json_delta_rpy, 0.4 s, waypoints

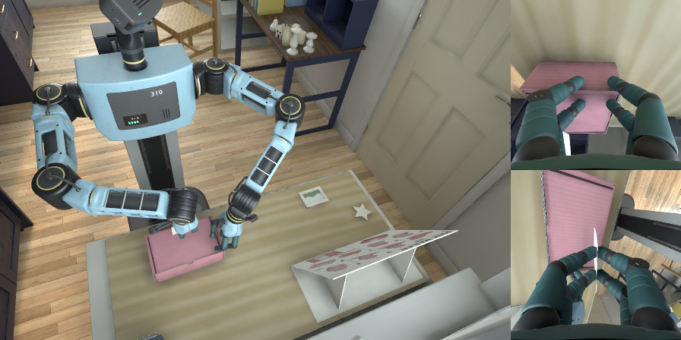R 434 6 205, -35 1 -94, -92 -17 35, 0, tips 19 -4 130, 19 7 130, -19 6 130, -19 -5 130. L 470 110 89, -1 -36 -93, 100 -1 -1, 30, tips 19 23 131, 19 -23 131, -19 -23 131, -19 23 131. Base. Camera 931 -46 1051, -56 31 -77, 40 91 8

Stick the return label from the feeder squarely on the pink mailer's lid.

{"right": {"position": {"x": -16.3, "y": 11.1, "z": -3.2}, "rotation": {"roll": -4.6, "pitch": 4.1, "yaw": -10.2}, "thumb": {"thumb_x": 0.0, "thumb_y": 13.5, "thumb_z": -7.4}, "index": {"index_x": 0.0, "index_y": -21.0, "index_z": -12.0}, "middle": {"middle_x": 0.0, "middle_y": -21.1, "middle_z": -12.8}, "ring": {"ring_x": 0.0, "ring_y": 20.6, "ring_z": -12.6}}, "left": {"position": {"x": -0.4, "y": 0.4, "z": -6.7}, "rotation": {"roll": 0.8, "pitch": -0.4, "yaw": -0.1}, "thumb": {"thumb_x": 0.0, "thumb_y": -0.2, "thumb_z": -0.7}, "index": {"index_x": 0.0, "index_y": -0.3, "index_z": 0.1}, "middle": {"middle_x": 0.0, "middle_y": -7.0, "middle_z": 2.0}, "ring": {"ring_x": 0.0, "ring_y": -0.3, "ring_z": 0.0}}, "base": {"forward": -0.1, "left": 0.1, "turn_left": 0.0}}
